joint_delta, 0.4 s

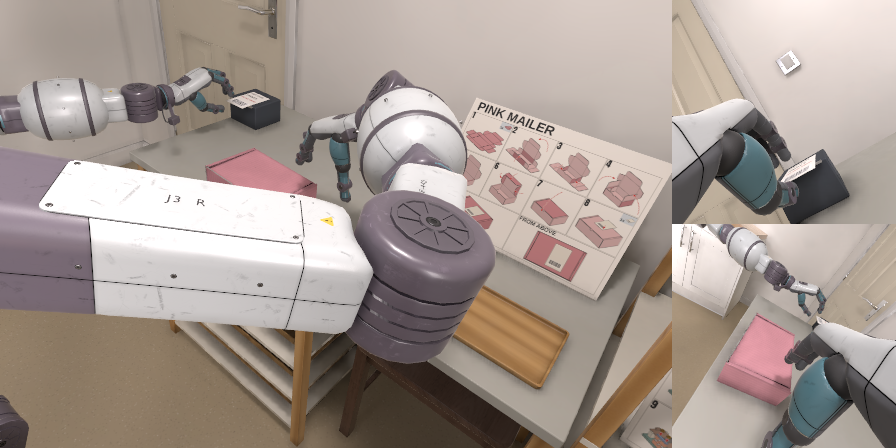R joints 104 49 -81 88 114 -57 -52, 774 -150 149, 1 13 -99, 16 98 13, 119, tips 22 -14 152, 30 129 154, 5 130 155. L joints 58 47 -37 88 -35 -23 89, 933 380 101, 79 0 -62, -62 -1 -79, 31, tips 22 -33 153, 29 -84 154, 6 -84 155. Torso joints 417. Base. Camera 135 -665 641, 64 47 -60, 64 -76 9

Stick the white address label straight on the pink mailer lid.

R499500500500500500500500t500500500i500500500m500500500 L522454508420440545528501t500500500i500500500m500501500 B500500500
